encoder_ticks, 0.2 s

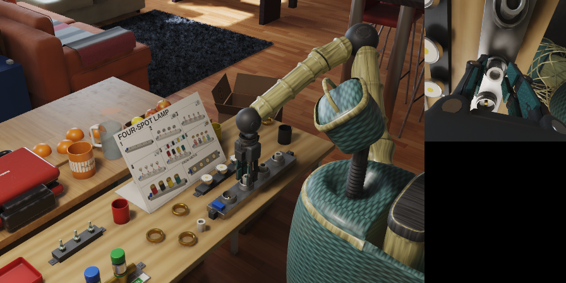R joints 146 40 44 135 -60 -63 165, 499 -141 72, 0 -1 -100, -100 8 0, 36. Torso joints 491. Base. Camera -327 1011 1120, 55 -64 -54, -76 -65 -1
3715,2501,2552,3580,1363,1335,3920,36,491,0,0,2048

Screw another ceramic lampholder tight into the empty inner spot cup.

3704,2513,2571,3578,1358,1318,3829,37,492,0,0,2048
